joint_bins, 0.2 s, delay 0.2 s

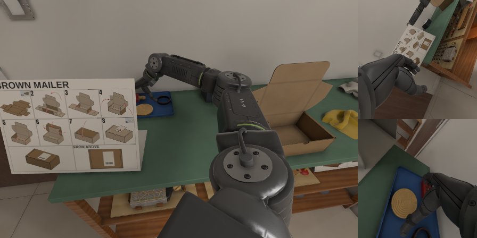R joints 70 72 -67 70 98 -58 -25, 568 -494 73, 0 0 -100, 95 31 0, 81, tips 13 -26 94, 18 104 94, 3 103 97, -11 104 93, -24 100 76. L joints 73 84 -65 118 -53 55 122, 434 241 171, 25 -23 -94, -15 95 -27, 40, tips 12 -13 104, 17 -66 105, 3 -66 106, -11 -66 102, -23 -68 92. Torso joints 596. Base. Head -57 41. Camera 98 -71 494, 40 -63 -66, -84 -54 0

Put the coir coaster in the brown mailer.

122 125 128 124 130 134 124 255 128 132 132 128 125 131 128 125 131 128 124 131 128 125 130 128 128 128 128 128 128 128 126 128 128 128 128 128 128 128 128 128 128 128 128 128 128 128 128 128 128 128 128 128
